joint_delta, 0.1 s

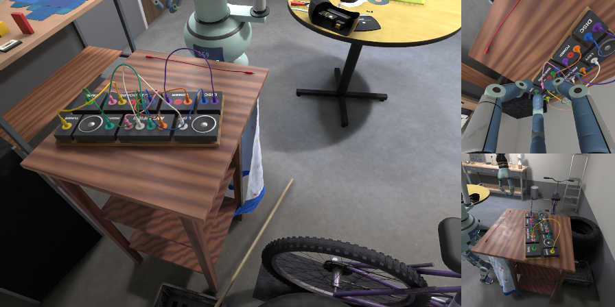R joints -15 -8 108 -20 64 10, 393 34 1145, 20 -22 -95, 96 24 15, 21, tips 0 -19 146, 16 10 147, -16 9 146. Torso joints 244. Base. Camera 1146 456 1478, -60 -21 -77, -27 96 -5

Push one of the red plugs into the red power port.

R561471562524470337501t500500500i500500500m500500500 B500500500
